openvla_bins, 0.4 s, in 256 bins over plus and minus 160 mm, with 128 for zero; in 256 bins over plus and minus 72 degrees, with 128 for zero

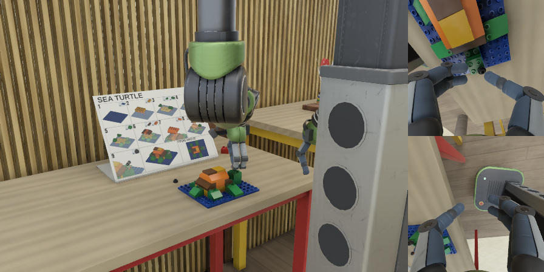R 313 104 951, 1 96 26, 56 21 -80, 42, tips 0 -30 145, 12 30 147, -12 29 146. L 98 95 1049, 1 96 27, -17 -26 95, 26, tips 0 22 129, 12 -21 131, -12 -21 130. Base. Camera 438, -1 -96 -27

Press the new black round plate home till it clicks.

128 128 128 128 128 128 87 128 128 128 128 128 128 128 128 128 128 132 126 128 128 128 53 128 128 128 128 128 128 128 128 128 128 128 128
